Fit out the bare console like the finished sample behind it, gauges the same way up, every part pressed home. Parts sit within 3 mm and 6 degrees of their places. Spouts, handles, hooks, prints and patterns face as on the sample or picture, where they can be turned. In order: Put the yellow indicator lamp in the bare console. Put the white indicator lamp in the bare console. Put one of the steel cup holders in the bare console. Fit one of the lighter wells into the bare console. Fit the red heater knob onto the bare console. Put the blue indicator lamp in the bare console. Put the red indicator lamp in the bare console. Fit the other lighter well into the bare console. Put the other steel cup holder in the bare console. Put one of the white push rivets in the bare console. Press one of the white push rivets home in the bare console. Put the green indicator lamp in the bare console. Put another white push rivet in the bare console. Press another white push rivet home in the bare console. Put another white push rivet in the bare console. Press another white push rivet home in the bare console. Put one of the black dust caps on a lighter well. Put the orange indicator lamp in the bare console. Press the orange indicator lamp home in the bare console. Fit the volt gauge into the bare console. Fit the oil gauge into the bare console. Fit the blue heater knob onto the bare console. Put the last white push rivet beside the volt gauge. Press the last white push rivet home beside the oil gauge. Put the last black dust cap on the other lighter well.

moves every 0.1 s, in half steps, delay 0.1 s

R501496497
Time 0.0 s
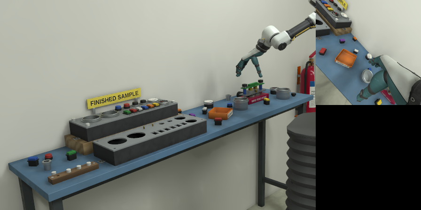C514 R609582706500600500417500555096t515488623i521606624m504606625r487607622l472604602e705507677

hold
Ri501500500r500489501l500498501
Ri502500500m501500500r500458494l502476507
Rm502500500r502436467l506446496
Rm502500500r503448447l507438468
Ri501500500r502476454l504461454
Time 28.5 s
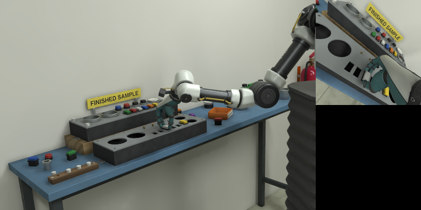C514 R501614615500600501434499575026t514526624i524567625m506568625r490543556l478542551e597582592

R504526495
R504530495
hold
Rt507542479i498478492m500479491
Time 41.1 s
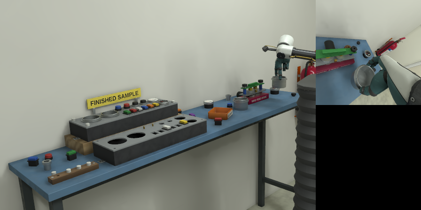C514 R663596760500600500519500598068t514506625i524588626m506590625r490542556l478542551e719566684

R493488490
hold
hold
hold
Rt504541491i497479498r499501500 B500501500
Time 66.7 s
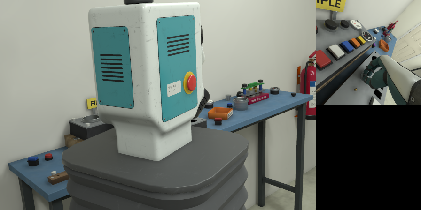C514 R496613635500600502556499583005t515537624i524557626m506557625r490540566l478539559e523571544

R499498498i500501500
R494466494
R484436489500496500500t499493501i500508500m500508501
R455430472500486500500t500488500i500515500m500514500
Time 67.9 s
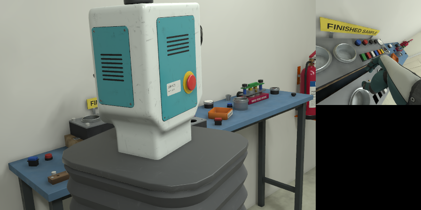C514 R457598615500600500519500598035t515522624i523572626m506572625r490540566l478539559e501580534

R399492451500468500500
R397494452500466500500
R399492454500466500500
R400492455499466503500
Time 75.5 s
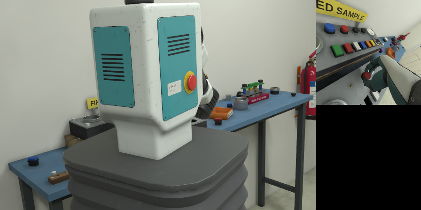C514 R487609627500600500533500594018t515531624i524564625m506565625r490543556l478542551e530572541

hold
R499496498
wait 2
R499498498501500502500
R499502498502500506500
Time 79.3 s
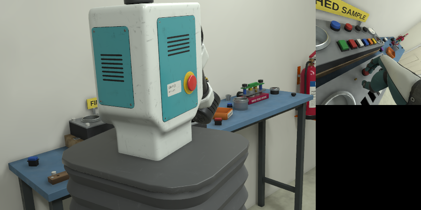C514 R485610622500600504533497594029t515524625i523568625m506568624r490541566l479539559e531575538

R501536494
R500540493m500505502
Ri501505501m500506502
Ri501506502
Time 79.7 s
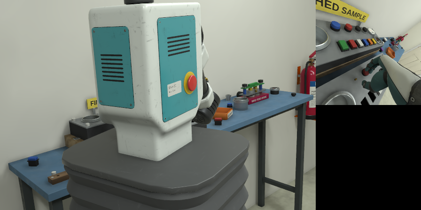C514 R485610622500600504533496594029t515524625i523568625m506569624r490541566l479539559e530575538

Rm500506503
hold
Ri502506501
hold
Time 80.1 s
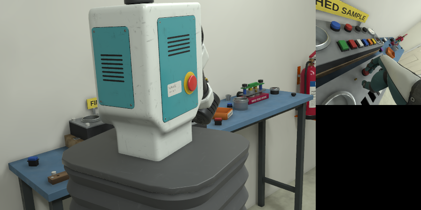C514 R485610622500600505533496594030t515524625i523569626m506569625r490541566l479539559e530575538

hold
R501534494
R501526494m501506503
R500518496
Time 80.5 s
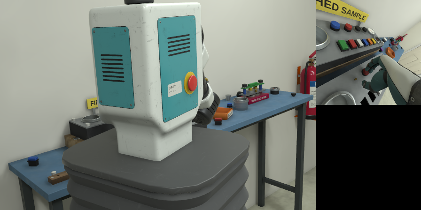C514 R485610622500600504533496594030t515524625i524570625m506570625r490541566l479539559e531575538

R501510497
R499504498
R499498498m500505503
R499490498
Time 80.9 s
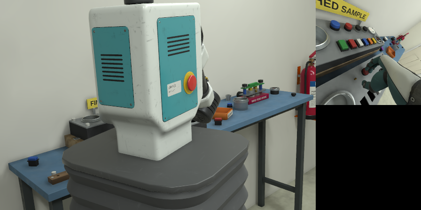C514 R485609622500600501533499594032t515524625i525572626m507570626r490541566l479539559e531574539

R499484498i500499500
R498492497i499496500m499501500
R498506497i499496499m499496498
R500518496i499497499m500495497
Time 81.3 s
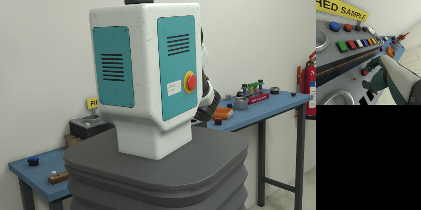C514 R485608622500600500533500594034t515524625i524572626m506574628r490541566l479539559e531574539

R500522496m500496498
R499526491m500496499
R499530491m500496500
R499532491
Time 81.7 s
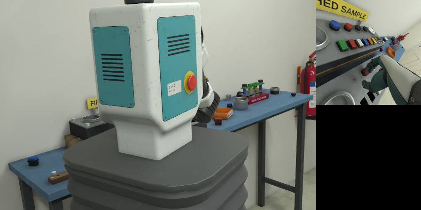C514 R485610622500600503533497594032t515524625i524570625m506573625r490541566l479539559e531575538

Rm500495501
R499530491
Rm500494501
R499528491i500501501
R497514492
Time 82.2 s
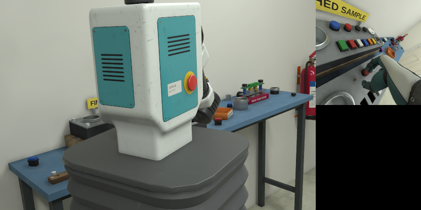C514 R485610623500600504533496594031t515524625i524569625m506572625r490541566l479539559e531575538

R497496492491500501500m500494500
R490466492494498502500m500493500
R478436488497492499500t500495500i500505500m500501500
R456430476498482501500i500504500m500507500
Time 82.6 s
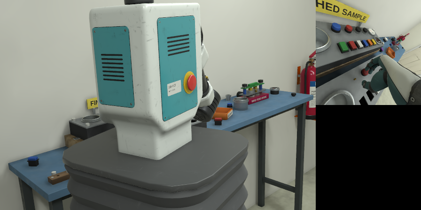C514 R483603621500600500530499595030t515524625i524571626m506566625r490541566l479539559e531573540

R435442466498472501500m500508500
R422464460500466500500
R412478459500464500500
R409490459500462500500
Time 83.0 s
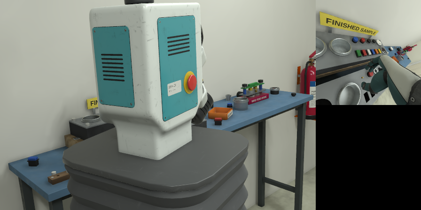C514 R467595613500600500507500600040t515519625i524574626m506574625r490541566l479539559e521577538

R411496458500462500500
R413498458500462500500
R413498458500462500500
R413498458500462500500
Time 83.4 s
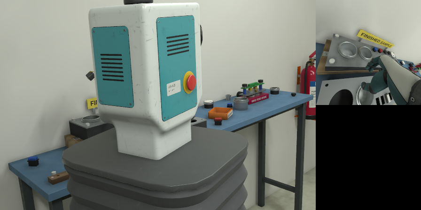C514 R447595604501600500478500597040t515519625i524574626m506574625r490541566l479539559e505583532

R413498458500462500500
R415500460501462502500
R415500460499462503500
R415498460498462501500
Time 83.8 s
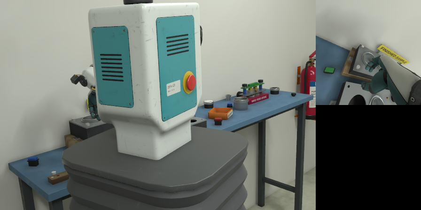C514 R428595596500600500450500587040t515519625i524574626m506574625r490541566l479539559e491584525

R416498462500462500500
R417498463501462502500
R417498461501462502500
R418498462500464500500
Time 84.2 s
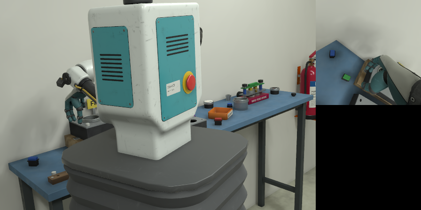C514 R409595588500600500427500569040t515519625i524574626m506574625r490541566l479539559e477581520

R417498463500462500500
R418500465501462502500
R420506464501462502500
R422516465500464500500
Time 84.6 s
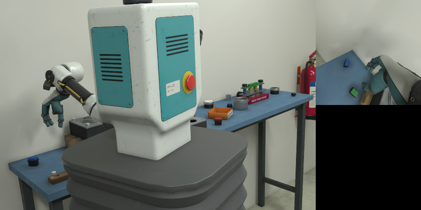C514 R391597580500600500411500545040t515519625i524574626m506574625r490541566l479539559e465575518

R423528466498464501500
R433544470499468503500
R446558475501474502500
R465566482501482502500
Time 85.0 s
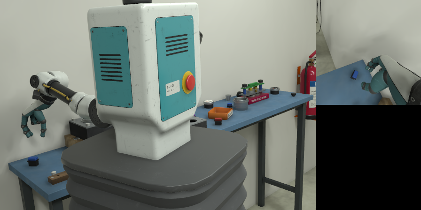C514 R376607574501600500402501521040t515519625i524574626m506574625r490541566l479539559e457568518

R481564489501490502500
R492548495
R498528497
R501510497
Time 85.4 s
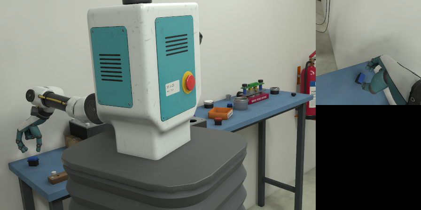C514 R373618573500600500401500517040t515519625i524574626m506574625r490541566l479539559e456566518

R502502496
hold
hold
R502504499
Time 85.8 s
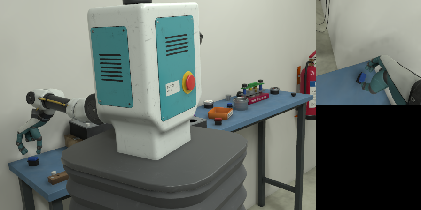C514 R373619573500600500401500517040t515519625i524574626m506574625r490541566l479539559e456566518

R503512498
R502518496
R502522496
R501518497
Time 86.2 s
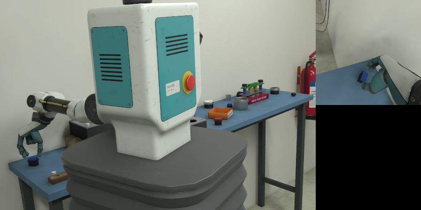C514 R373623573500600500401500517040t515519625i524574626m506574625r490541566l479539559e456566518

R501510497
hold
hold
Rt500507500i500493500m500494500
R501498497i500488500m500488500
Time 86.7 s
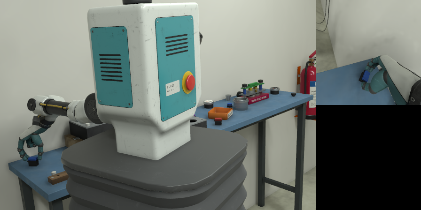C514 R373625573500600500401500517040t515519625i524574626m506574625r490541566l479539559e456566518

Rt500507500i500493500
Rt500502499m500499499
R502498496t501512497i499497498m500499498
Rt501513497i499496498m500498498r500500498l500500498
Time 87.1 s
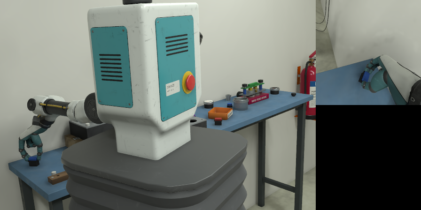C514 R373625573500600500401500517030t515523625i524567626m506567626r490541566l479539559e456566518

Rt501514497i499494498m500495498r500500497l501500497
Ri499493498m500494498
Rt501514497i499492498m499493498r500500497l501501497
Rt501515496i499491498r500500497
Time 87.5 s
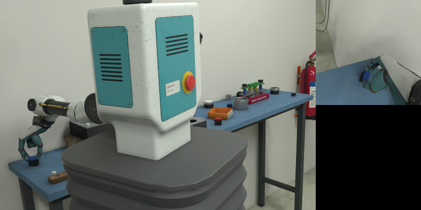C514 R373625573500600500401500517028t515525624i524567625m507568625r490541562l479539556e456566518

hold
R501494497t502517496i499491498m500492498r500501498l500501498
R502482499t502518495i499490497r500501498
R504464500500504500500
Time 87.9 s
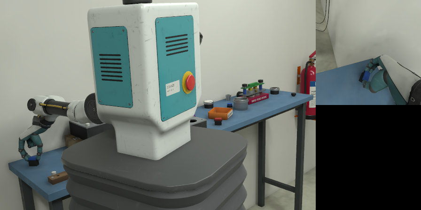C514 R373624573500600500401500517027t515525624i524567625m506568625r490541559l479541554e456566518

R511436502500516500500t502520494i499489497m500491496r499501498l500501498
R518416505500526500500t502522494m499490496
R520416506500528500500
R518428505500526500500i498488497r500501498l500500499
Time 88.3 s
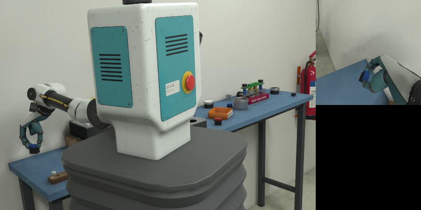C514 R376609574499600500406499533027t515525624i524567625m506568625r490542558l478542552e458570515

R512450504499518498500
R507470503499510498500
R503484501
hold
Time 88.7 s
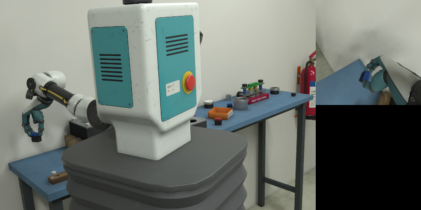C514 R378602576500600499409500542027t515526624i524567626m506568625r490543556l478542551e458570515

R501496497502500499500
hold
R500496496
hold
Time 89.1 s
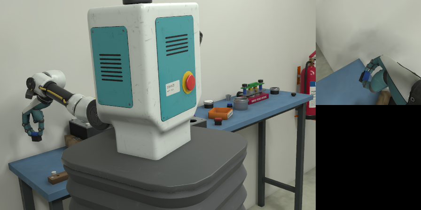C514 R378602576500600500409500542027t515526624i524567626m506568625r490543556l478542551e457570515

hold
hold
R500496496
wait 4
B498498501
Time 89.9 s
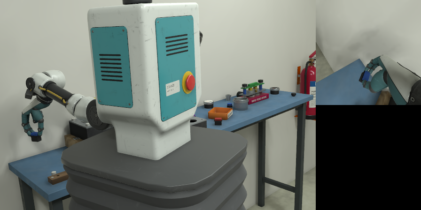C514 R378602575500600500409500542027t515526624i524567626m506568625r490543556l478542551e457570514

B496495502
B494492503
B492489504
B489487505
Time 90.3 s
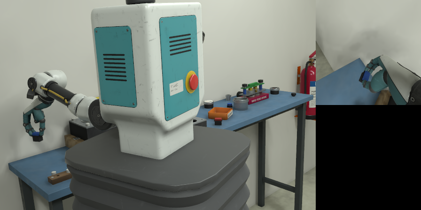C514 R380602576500600500409500541027t515526624i524567626m506568625r490543556l478542551e461570515

B487484506
B485482506
B484480507
B482478508
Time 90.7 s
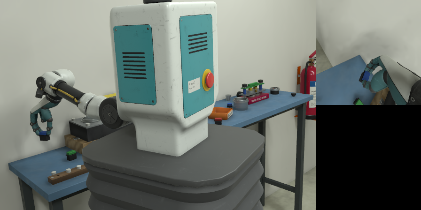C514 R388602576500600500408500539027t515526624i524567626m506568625r490543556l478542551e469570518

B481476509
B479474510
B477471511
B475469512
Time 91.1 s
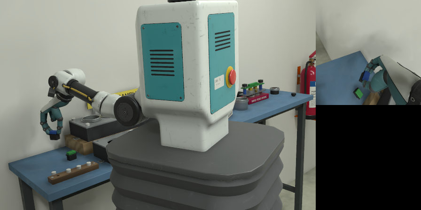C514 R398602578500600500407500536027t515526624i524567626m506568625r490543556l478542551e481570521

B474468512
B473466512
B472464513
B471463514
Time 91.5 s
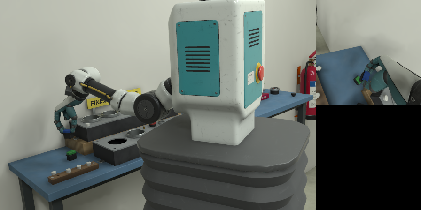C514 R411602580500600500405500533027t515526624i524567626m506568625r490543556l478542551e496570527

B471463514
B470462514
B469461514
B468460515
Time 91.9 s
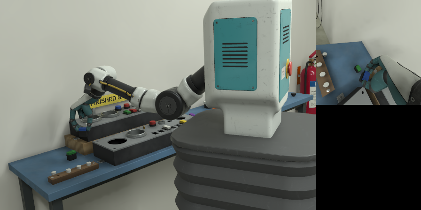C514 R425602583500600500404500528027t515526624i524567626m506568625r490543556l478542551e513570534

B468460515
B468459515
B468459515
B468459515
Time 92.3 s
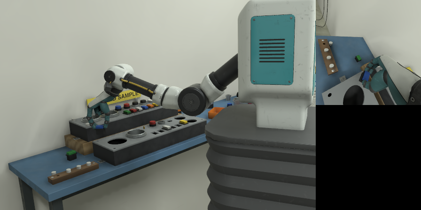C514 R441602587500600500403500524027t515526624i524567626m506568625r490543556l478542551e531570542

B468460515
B468460515
B469461515
B470462514
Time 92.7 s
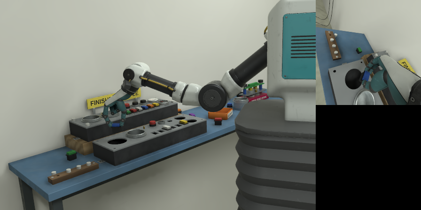C514 R456601591500600500402500519027t515526624i524567626m506568625r490543556l478542551e547570550

B470463513
B471464513
B472465513
B474466513
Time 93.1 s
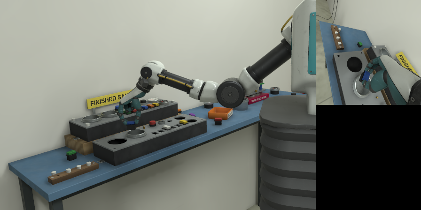C514 R470601596500600500401500515027t515526624i524567626m506568625r490543556l478542551e563570559

B475468512
B476470511
B478472510
B479473510
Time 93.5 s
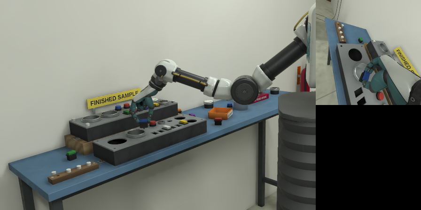C514 R481602601500600500401500512027t515526624i524567626m506568625r490543556l478542551e575570567

B480475509
B482478509
B484480508
B486482507
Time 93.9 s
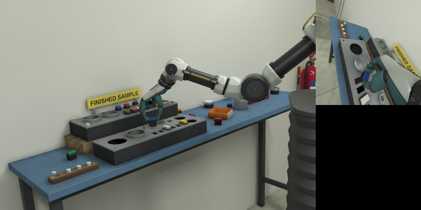C514 R489601604500600500400500509027t515526624i524567626m506568625r490543556l478542551e584570573

B488485505
B490488504
B492490504
B494492503
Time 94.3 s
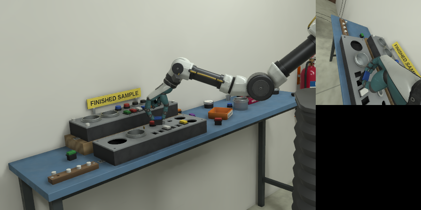C514 R494602606500600500400500508027t515526624i524567626m506568625r490543556l478542551e589570576

B496495502
hold
hold
hold
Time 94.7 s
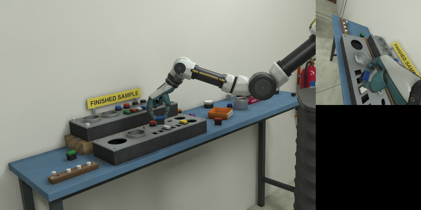C514 R495602607500600500400500507027t515526624i524567626m506568625r490543556l478542551e590570577

hold
hold
R510494505500512500500
R518494512500526500500
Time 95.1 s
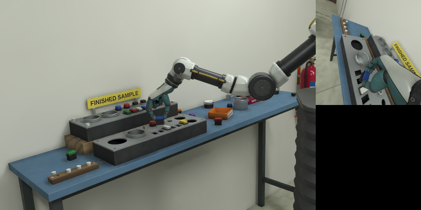C514 R495601607500600500401500511027t515526624i524567626m506568625r490543556l478542551e591570577

R520494516501534502500
R521492517501536502500
R522492519500536500500
R523494521500538500500
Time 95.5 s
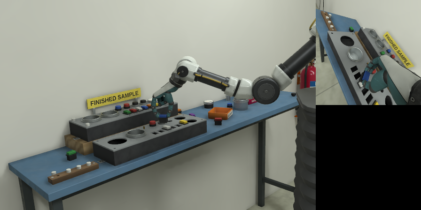C514 R500601612500600500407500537027t515526624i524567626m506568625r490543556l478542551e594574575

R522496519500538500500
R522498519502538499500
R522498519502538499500
R521504517500536500500
